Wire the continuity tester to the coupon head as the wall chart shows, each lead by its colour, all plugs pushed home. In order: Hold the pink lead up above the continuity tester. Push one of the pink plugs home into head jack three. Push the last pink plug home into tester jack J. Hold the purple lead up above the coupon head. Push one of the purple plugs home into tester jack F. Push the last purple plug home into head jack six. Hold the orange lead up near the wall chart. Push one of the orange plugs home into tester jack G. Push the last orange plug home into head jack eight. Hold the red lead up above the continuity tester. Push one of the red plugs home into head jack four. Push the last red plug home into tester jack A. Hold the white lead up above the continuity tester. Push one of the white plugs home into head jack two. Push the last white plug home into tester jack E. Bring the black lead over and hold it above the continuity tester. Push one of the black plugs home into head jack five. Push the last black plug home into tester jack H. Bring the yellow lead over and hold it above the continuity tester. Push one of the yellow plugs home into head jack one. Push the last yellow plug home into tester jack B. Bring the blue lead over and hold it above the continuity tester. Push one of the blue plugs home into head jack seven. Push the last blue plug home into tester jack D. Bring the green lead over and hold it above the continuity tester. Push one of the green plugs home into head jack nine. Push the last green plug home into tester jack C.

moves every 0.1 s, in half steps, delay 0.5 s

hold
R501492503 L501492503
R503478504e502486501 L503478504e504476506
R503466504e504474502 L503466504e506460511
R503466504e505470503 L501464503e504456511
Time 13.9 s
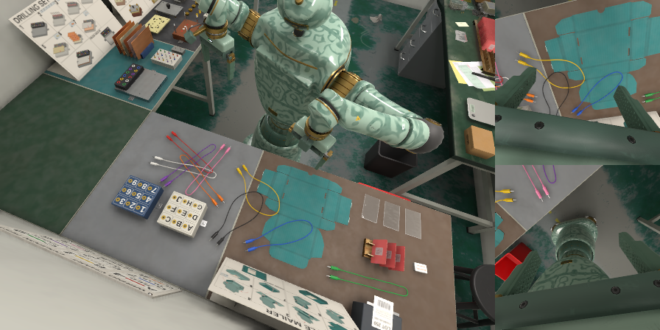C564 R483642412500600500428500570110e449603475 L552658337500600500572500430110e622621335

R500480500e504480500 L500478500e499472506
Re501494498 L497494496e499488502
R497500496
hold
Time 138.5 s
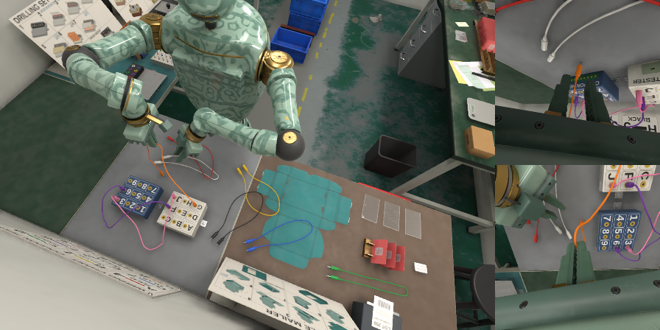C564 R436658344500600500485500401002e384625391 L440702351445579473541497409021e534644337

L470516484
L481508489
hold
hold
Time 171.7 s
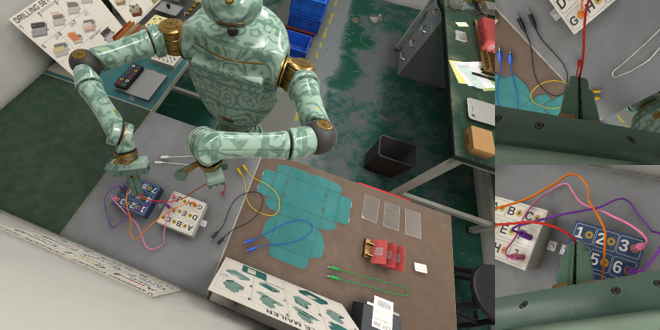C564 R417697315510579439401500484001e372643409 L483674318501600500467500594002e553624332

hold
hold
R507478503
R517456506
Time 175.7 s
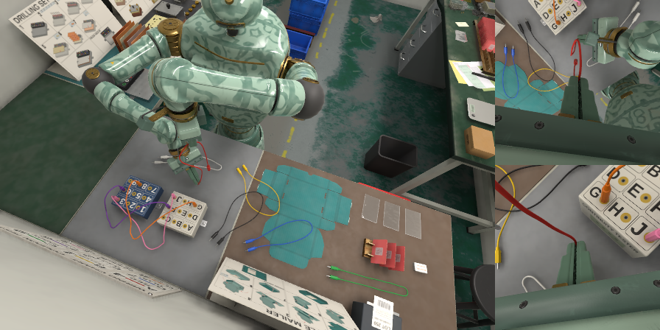C564 R465704330536579451419500441019e384647395 L470636331500600500467500594002e538601343

R494494508
R487486518
R480480528 L502498505
R477476536 L506498511
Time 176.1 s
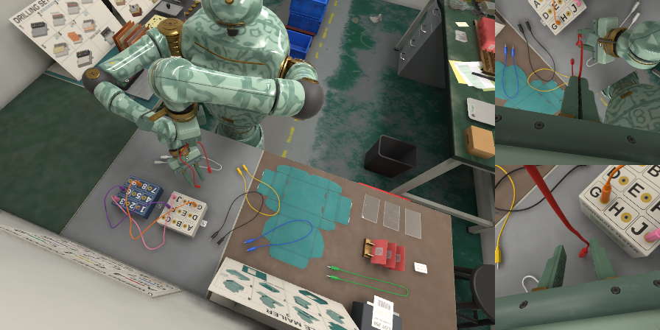C564 R465704330536579451419500441034e384647395 L470636331500600500467500594002e538601343

R478478532 L507498514
R484484525 L507498514
R491490515 L504500511
hold
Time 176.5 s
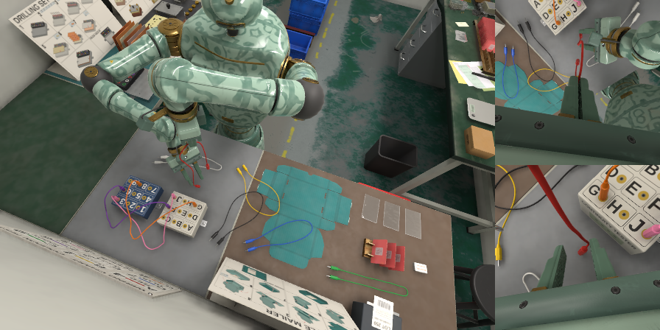C564 R462701334536579450419500441034e381645398 L470636331500600500467500594002e538601343

hold
hold
hold
hold
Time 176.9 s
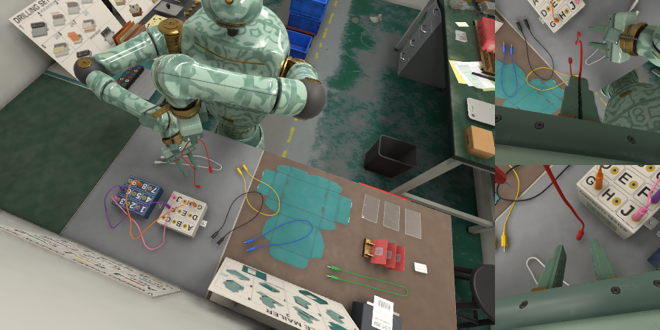C564 R459698339536579450419500441034e377642403 L471636333500600500467500594002e540601343

hold
hold
hold
hold
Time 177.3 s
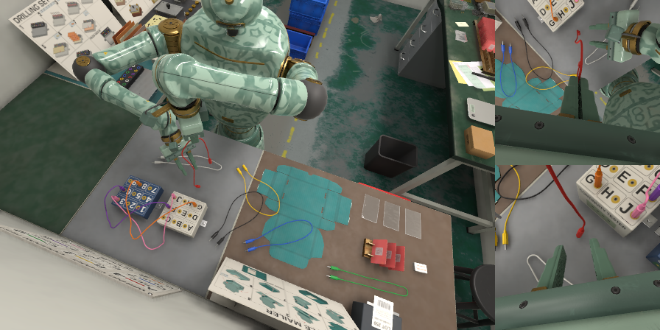C564 R458698339536579451419500441034e377642403 L471636334500600500467500594002e540601343

hold
hold
hold
R505520485509500495500
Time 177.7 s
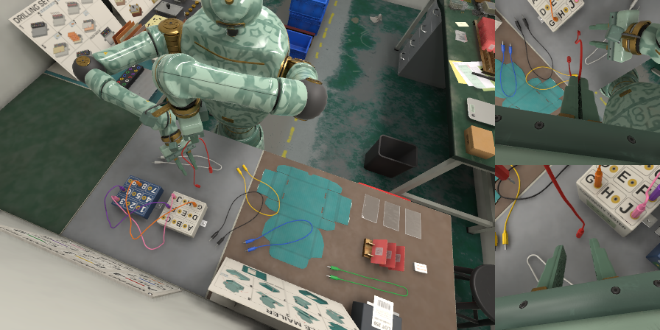C564 R458698339536579451419500441034e377642403 L471636334500600500467500594002e540601343

R511540468517500492500
R516552461519500493500
R517552464516500494500
R517546473
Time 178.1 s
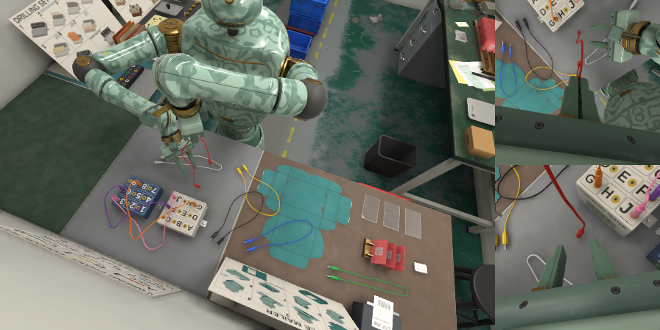C564 R458698339536579451420500441034e377642403 L471636334500600500467500594002e540601343

R517536482503500499500
R511520492
R504506497
hold
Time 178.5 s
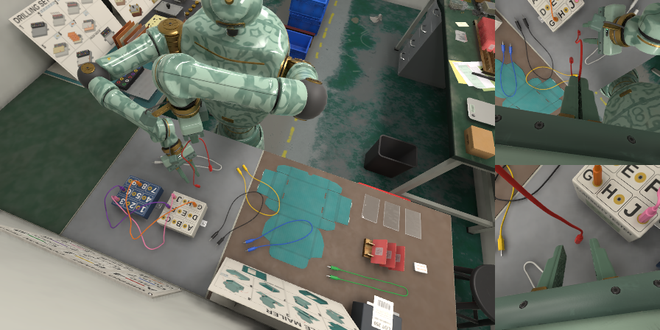C564 R461708331540583461420512441034e383648396 L471636333500600500467500594002e540601343

hold
hold
hold
R499498502500500500466
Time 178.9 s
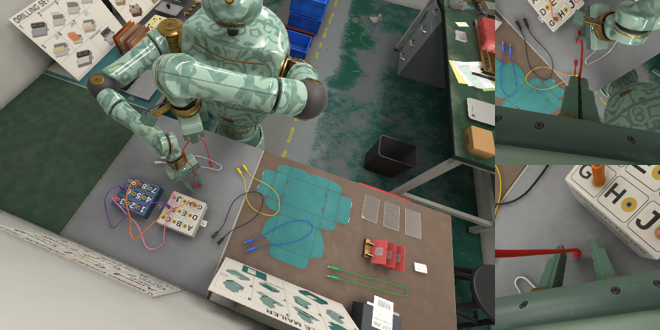C564 R464713329541583463420513442034e386651394 L471636334500600500467500594002e539601343

hold
hold
hold
hold
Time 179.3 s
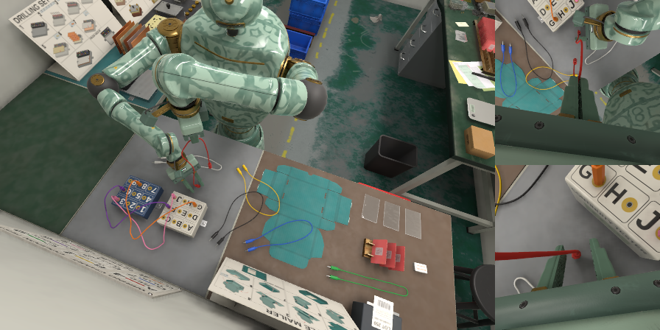C564 R464713329541583462420513442034e386651394 L471636334500600500467500594002e540601343

R500502500
hold
L500498500
hold
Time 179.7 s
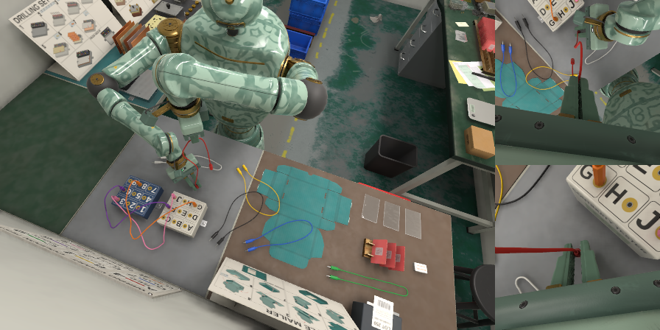C564 R464713329541583462420513441010e386651394 L471636334500600500467500594002e540601343

hold
hold
R496480500499502502500 L500478500
R486454502499504502500 L502456501
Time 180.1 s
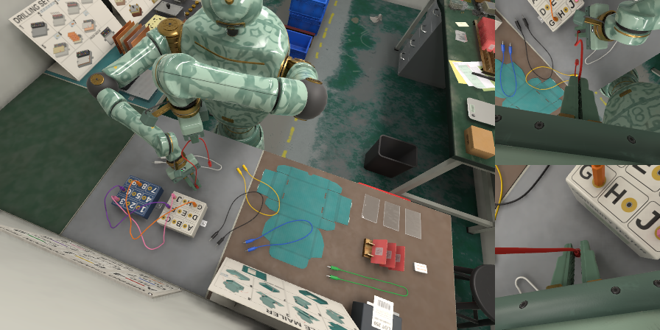C564 R464713329541583462420513442010e386651394 L471636334500600500467500594002e539601343

R468434507497510501500 L505446498
R448426511496516503500 L509450491
R438422511496518505500 L513470482
R434422509496520505500 L517494477
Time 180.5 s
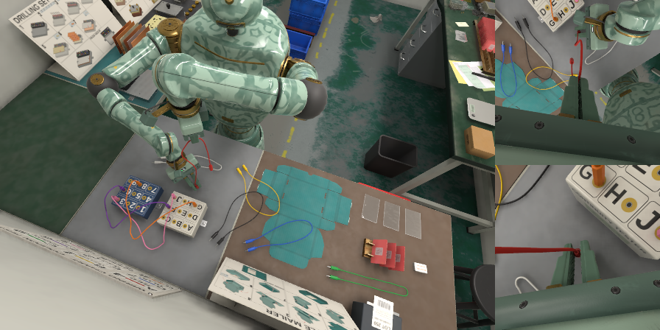C564 R463711329541583462420513442010e385650394 L471635333500600500467500594002e539600344

R432428504496520503500 L522528473e521524479
R429438496496520505500 L522558471
R424458478496522505500 L523584469
R419474460496524505500 L522598471
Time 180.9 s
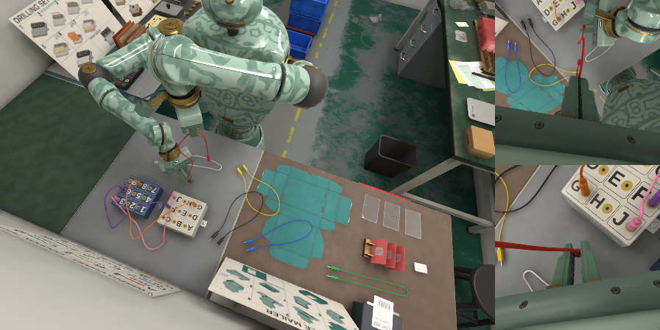C564 R455698330536583457415510449010e378640401 L472625332500600500467500594002e539594348

R417486446496524505500 L522604473
R417496441495522506500 L521602474
R429510449495520506500 L516598479
R446524459496516505500 L511592485
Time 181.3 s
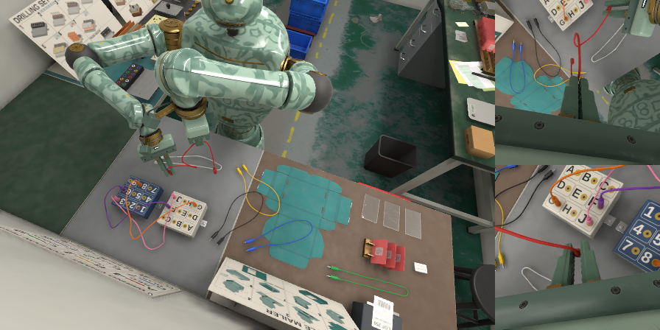C564 R440684330526582449408506462010e373633409 L477634326500600500467500594002e544602342

R469544477496508503500 L505572494
R488562492497504501500 L503552499
R497560501 L502534501
R501548503 L502524501
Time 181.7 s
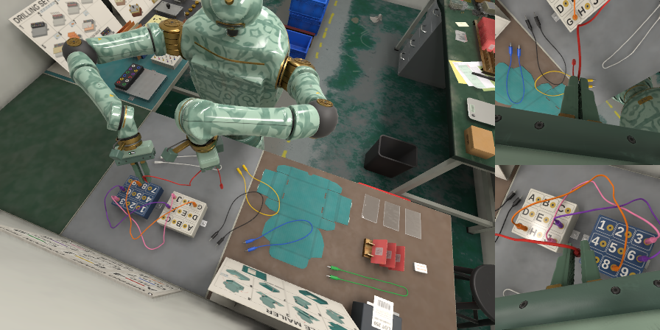C564 R422682319515581443402502478010e373633409 L482657320501600500467500594002e551616335

R501526503 L501512503
hold
hold
hold
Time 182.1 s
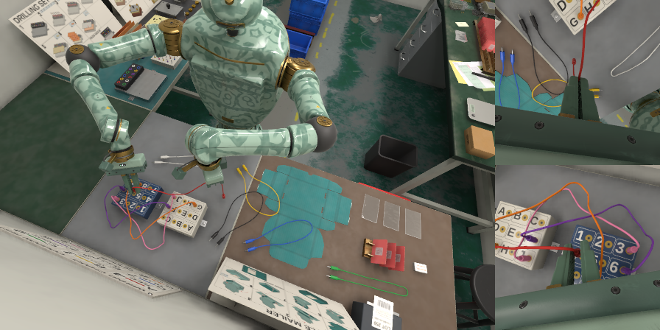C564 R416694314510580441401501484010e373640408 L483672318501600500467500594002e552623333

L500500500
hold
R502506501
R504514502
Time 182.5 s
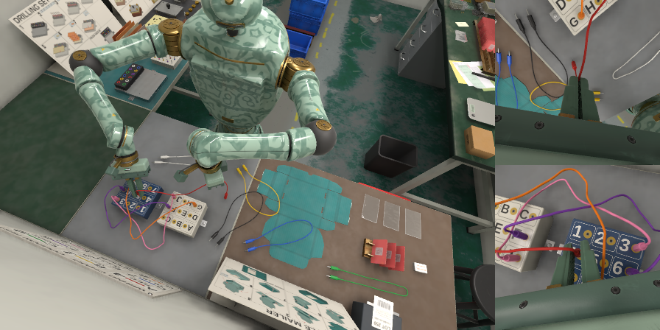C564 R416697314510580441401501484010e373641408 L483674318501600500467501594002e553624332

R504518502
R502516501
R502514501
R502514501
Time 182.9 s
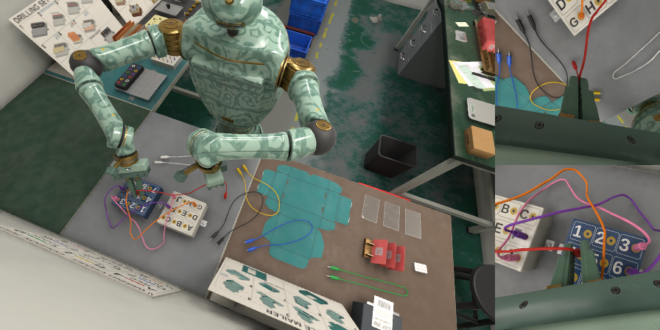C564 R416698314510580441401501484010e373642408 L483674318501600500467500594002e553624332

R502512501
hold
hold
hold
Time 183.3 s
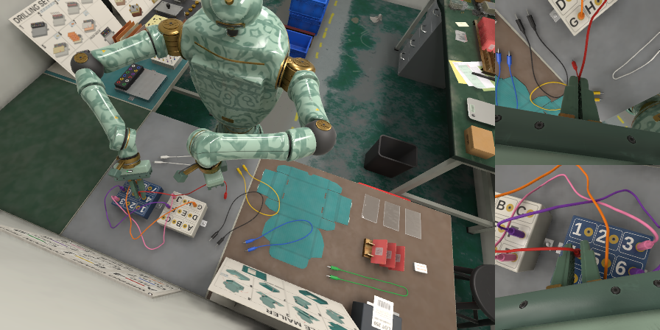C564 R417702314510580441401501484010e373644407 L483674318501600500467500594002e553624332

hold
R500504500
R500508500
R500514500
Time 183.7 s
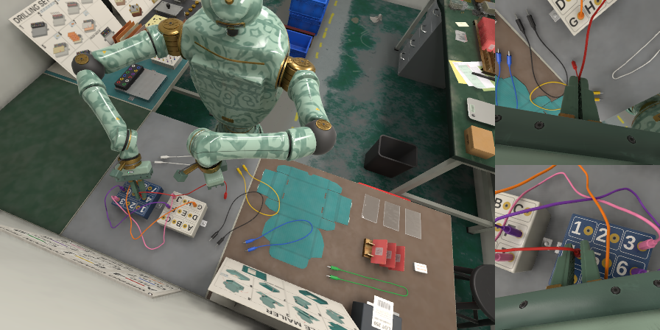C564 R417703314510580441401500484010e374644407 L483674318501600500467500594002e553624332

R500518500
R500522500
R500524500
R500518500
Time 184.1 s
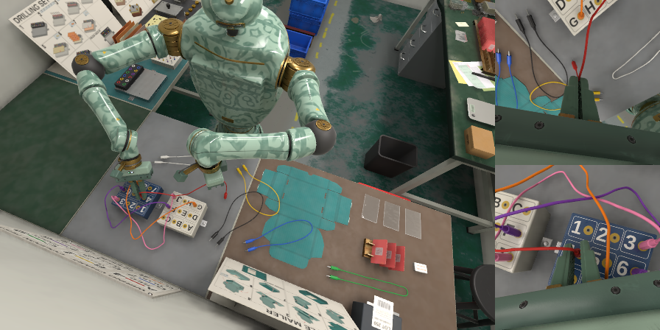C564 R416703314510580441401500484010e373645407 L483674318501600500467501594002e553624332

hold
hold
hold
R500510500
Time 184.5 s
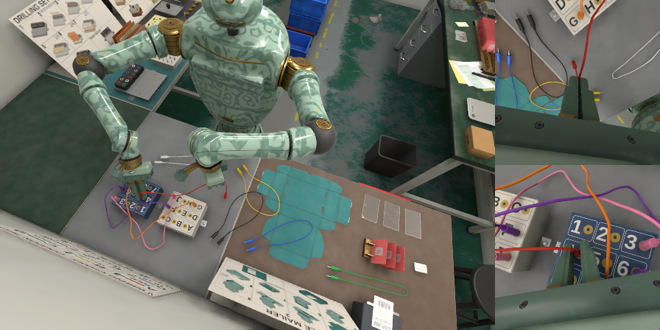C564 R416705314510579440401500484010e373646407 L483674318501600500467501594002e553624332

R500504500
R500500500
R502496501502500501500
R502494501
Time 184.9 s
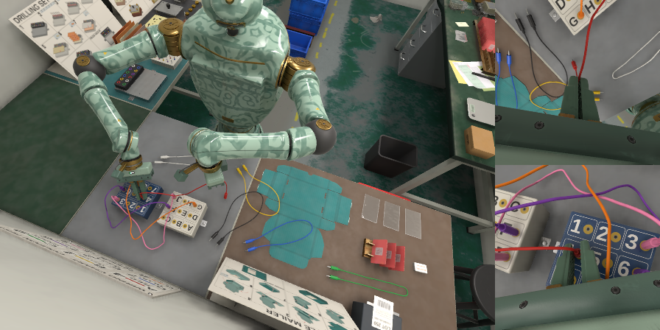C564 R416705314510579440401500484010e373646408 L483674318501600500467501594002e553624332

hold
hold
R502494501500500500511
hold
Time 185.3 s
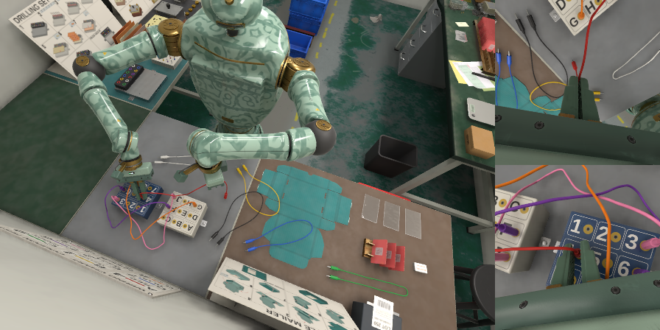C564 R416705314510580441401501484010e374645407 L483674318501600500467500594002e553624332

hold
hold
R498492508
R496474518
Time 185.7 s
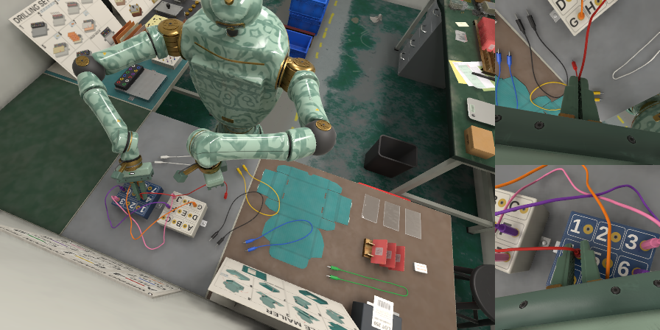C564 R417705314510580441401500484012e374645407 L483674318501600500467500594002e553624332

R494452532
R493432548
R497428563500498500500
R507434574
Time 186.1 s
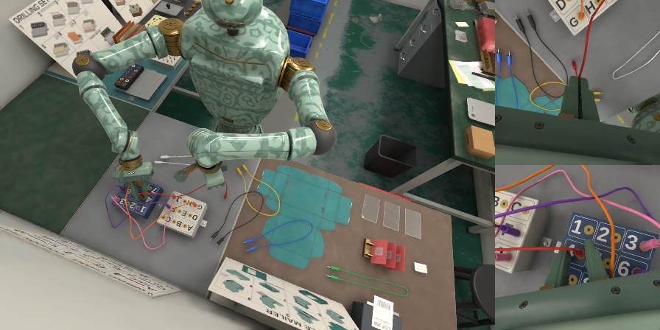C564 R417704314510580441401500484021e373644407 L483674318501600500467500594002e553624332

R525452583501494498500
R546474590501490498500
R561490591500488500500
R568496587500488500500
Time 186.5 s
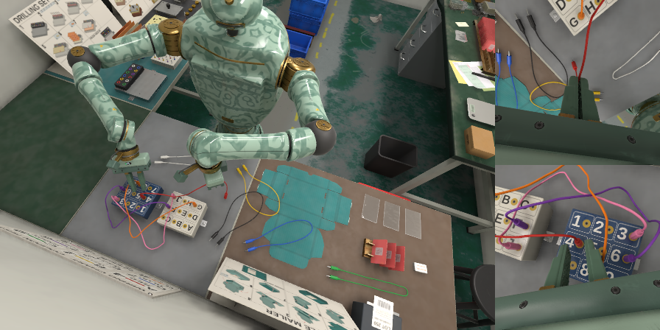C564 R415692322510580441401500484021e368637416 L483674318501600500467500594002e553624332

R573500571500488500500
R581502549500488500500
R589508522501490498500
R595512496501490498500
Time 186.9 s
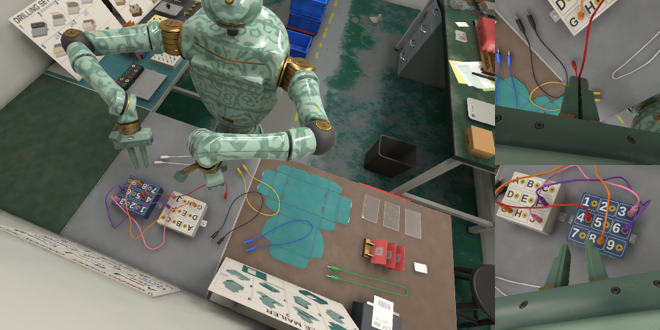C564 R422684341513580441402500479021e365634426 L483674318501600500467500594002e553624332

R601514477500490500500
R604514467498492499500
R604516462498492499500
R605516461498492499500
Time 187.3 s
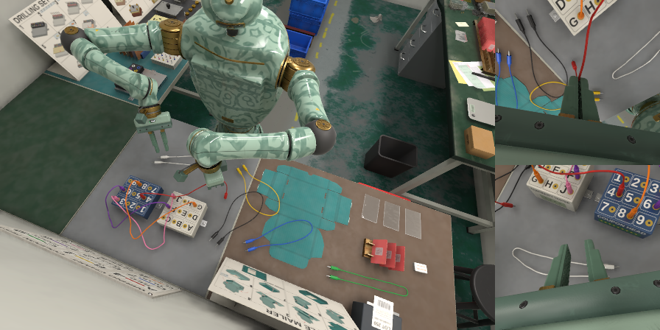C564 R441684354518579442405500470021e367634420 L483674318501600500467501594002e553624332

R598518460498492499500
R587524461498492499500
R563530465
R537530473500498500500
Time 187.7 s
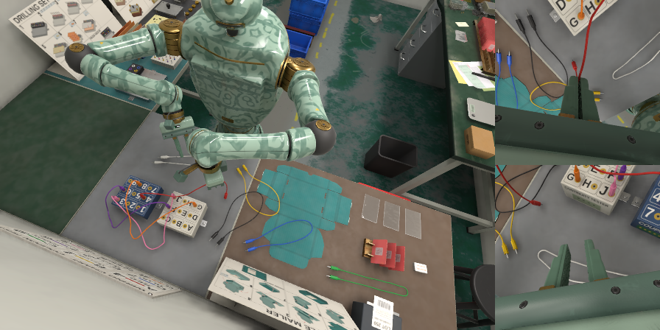C564 R463688347522579443407500464021e382634398 L483674318501600500467501594002e552624332

R515522483
R503510495498498499500
hold
hold
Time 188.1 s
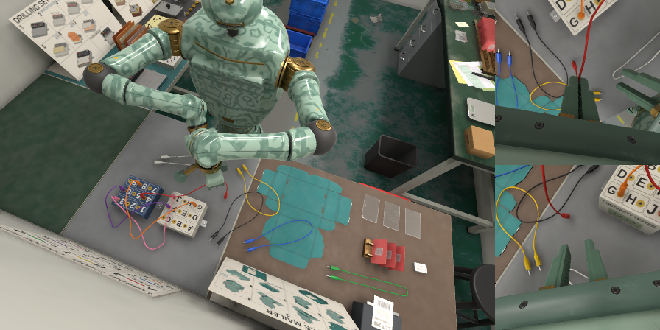C564 R482693339525579444408500460021e398638385 L483674318501600500467500594002e553624332

R500500500
R504504497499500502513
R510520489496500505500
R518538480489500508500
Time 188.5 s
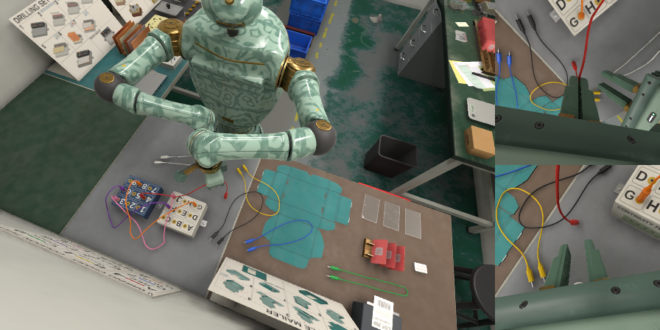C564 R484696337526579444409500459021e400640383 L483674318501600500467500594002e553624332

R526552468486500511500
R529556463488500512500
R525544461492500507500
R519530460494500504500
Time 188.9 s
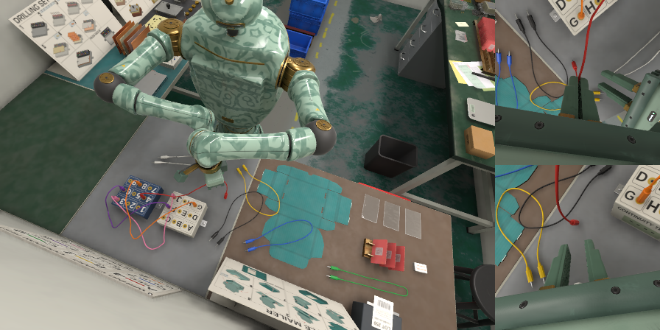C564 R484697336525578443409499459034e402641382 L483674318501600500467500594002e553624332

R512520461
R509514467
R506508483
R502502496
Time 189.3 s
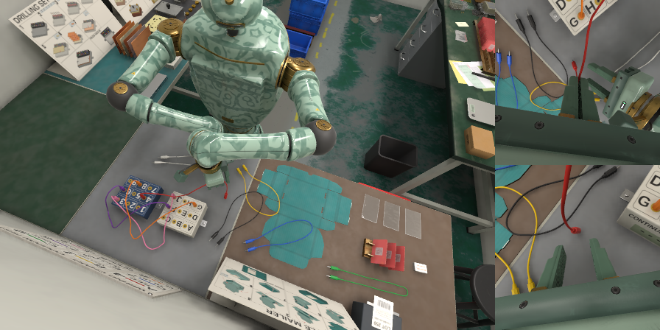C564 R490708329519575437409489459034e412647378 L483674318501600500467500594002e553624332

hold
hold
R500498500500500500466
hold
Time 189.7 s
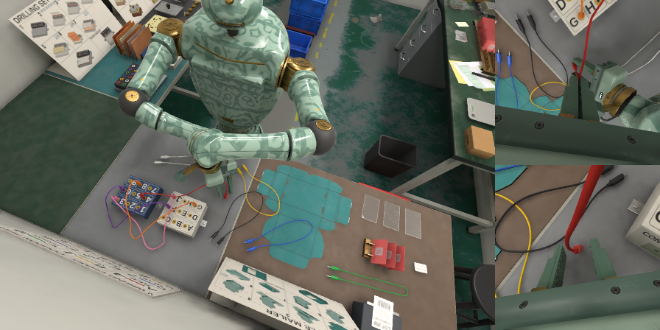C564 R492713321518574436409487460034e416650377 L483674318501600500467500594002e553624332

hold
hold
hold
hold
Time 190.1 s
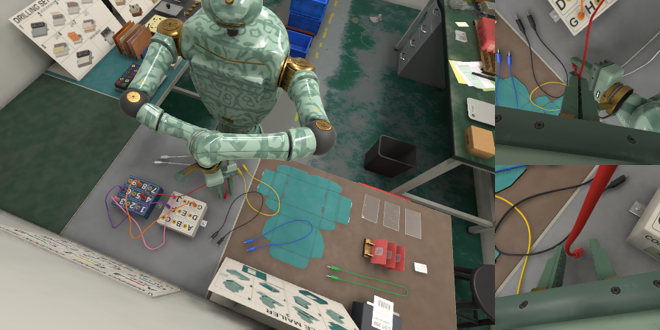C564 R492713321518574436409487460023e416650377 L483674318501600500467500594002e553624332

R497478501500502500500 L505486489500498504500
R495452497503504499500 L509472476500496509500
R488430492505510498500 L502452463499492513500
R480418486510518498500 L488436450500488515500
R473412483512522497500e494448504 L472432443500486520500
R471412482513524495500 L460442435497484525500
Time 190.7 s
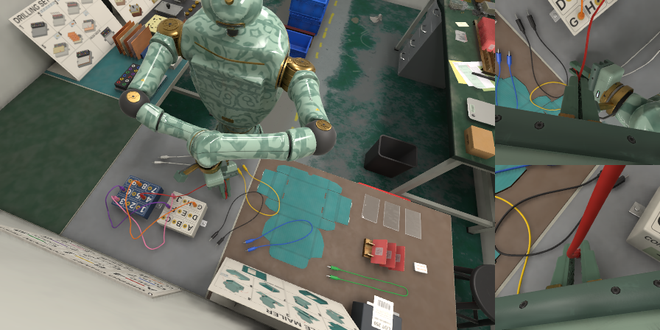C564 R492712321518574436409487460011e416649377 L483674318500600500467500594002e553624332

R467420476511524494500 L457464427498482528500
R462432469511522496500 L457486422499480530500
R451454457511522496500 L451504422498478532500
R443472447511520496500 L444514425496478531500
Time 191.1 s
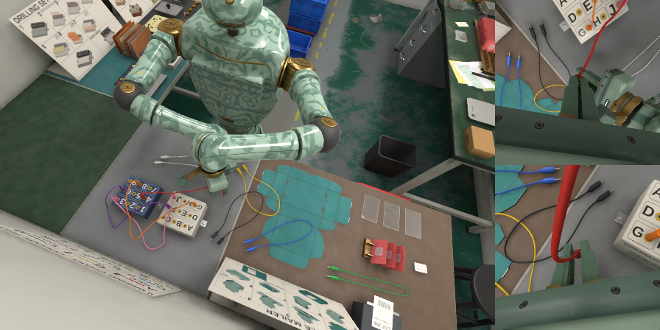C564 R488694318512578439405491470011e414638377 L481661307488599500459495591002e553621333

R438486440510520498500 L440508430497480530500
R433496436510520498500 L439492436498480528500
R432500433508520497500 L443472447498482523500
R434502434508520497500 L447462458497486521500
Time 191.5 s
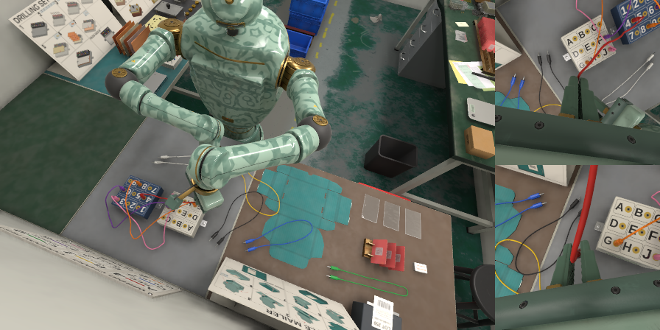C564 R481681313506583444401496484011e414630378 L473657292470595497450487585002e546624333

R447512449507516499500 L454482472496490514500
R463528465504510500500 L463516485496494509500
R481548480500506500500 L468544498497496505500
R493562492 L473556505
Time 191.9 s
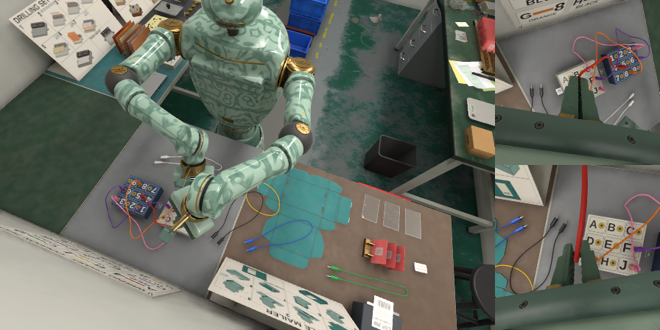C564 R465679297500588452400500501011e416630377 L459656276451586490441475577002e532627334

R498558499500500500500 L475552510
R499544502e501534498 L476540513
R501524503 L485522508
hold
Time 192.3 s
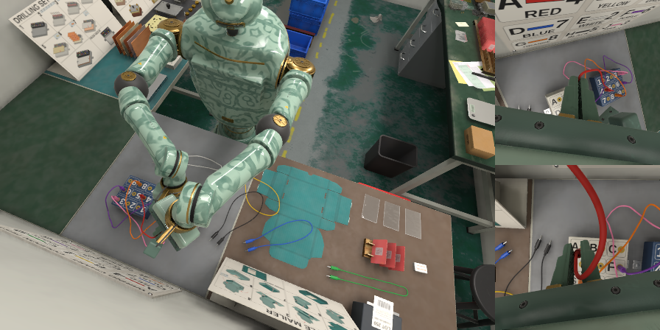C564 R457685288497590456400501510011e421635375 L451658272445582486439472574002e523629337

hold
hold
hold
R506508505
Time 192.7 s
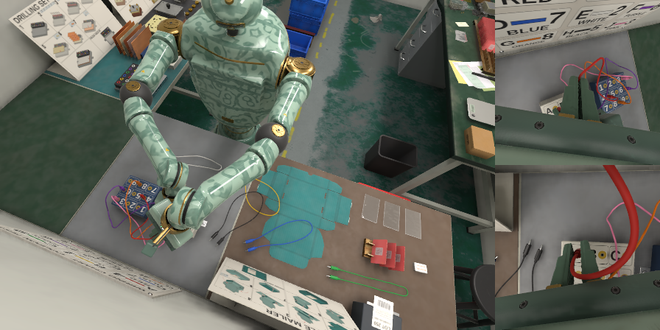C564 R456695288497590456401501510011e421642375 L446666274445582485439472574002e523634336

R511516510
R509518509
R503516504
R501516503
R501514503
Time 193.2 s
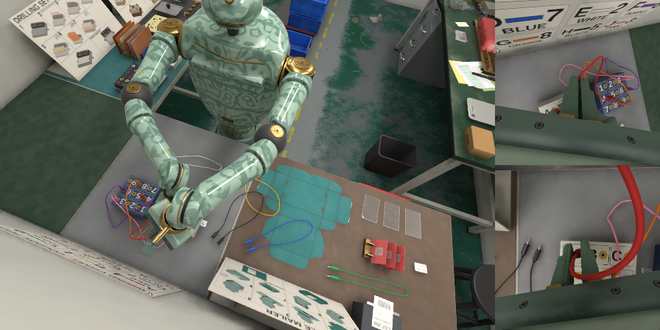C564 R456695288497590456401501510011e421642375 L446667274445582485439472574002e523634336

R501510503
hold
R502504501503500499500
hold
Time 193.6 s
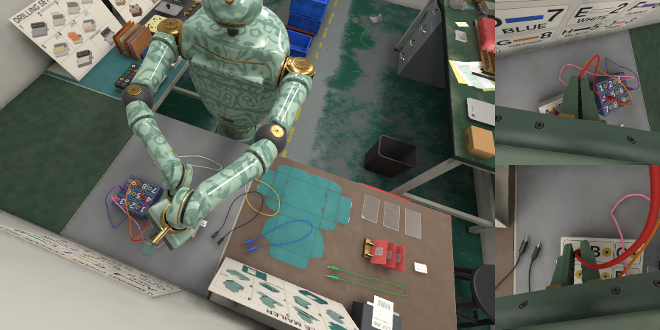C564 R458699289497590456401501510011e421644375 L446667274445582485439472574002e523634336

hold
R504508502 L499498502502500501529
R502512501
R502514501 L502498501500500500500
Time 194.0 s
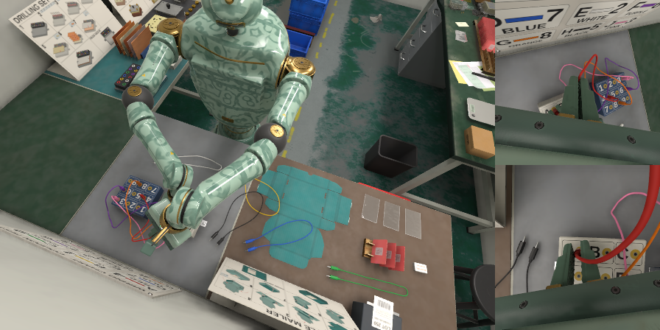C564 R458700289497589455401501510011e421644375 L446667274445582485439472574002e523634336

R504516502
R504520502
R502522501 L501500498
R502520501 L506486501
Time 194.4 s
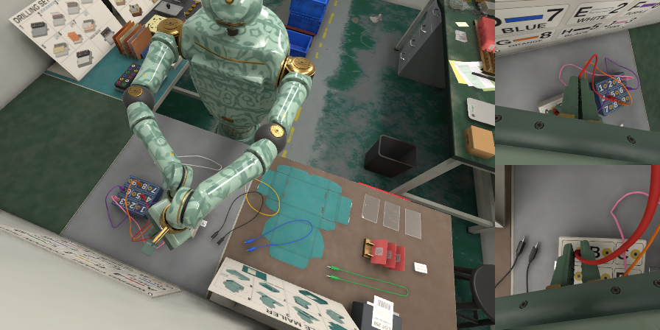C564 R458701289497590456401501510011e422645375 L446667274444582486439471574026e522634336

L514470502
L518462504
L518460504
R504508502 L518460504
